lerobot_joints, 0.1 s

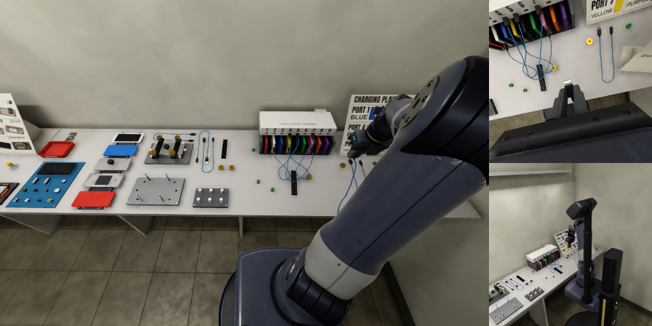R joints 35 24 91 10 55 -41, 451 -235 1033, 22 1 -97, 3 -100 0, 15. Torso joints 523. Base. Head 0 52. Camera 16 153 1541, 61 0 -79, 0 -100 0
{"j1.pos": 34.8, "j2.pos": 24.5, "j3.pos": 90.9, "j4.pos": 9.5, "j5.pos": 54.6, "j6.pos": -41.1, "grip.pos": 13, "t1.pos": 522.8, "forward.pos": 0.0, "left.pos": 0.0, "turn_left.pos": 0.0, "pan.pos": 0.0, "tilt.pos": 52.1}

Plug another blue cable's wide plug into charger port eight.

{"j1.pos": 30.4, "j2.pos": 32.4, "j3.pos": 84.8, "j4.pos": 8.4, "j5.pos": 51.8, "j6.pos": -36.5, "grip.pos": 0, "t1.pos": 522.8, "forward.pos": 0.2, "left.pos": 0.0, "turn_left.pos": 0.0, "pan.pos": -0.2, "tilt.pos": 51.9}
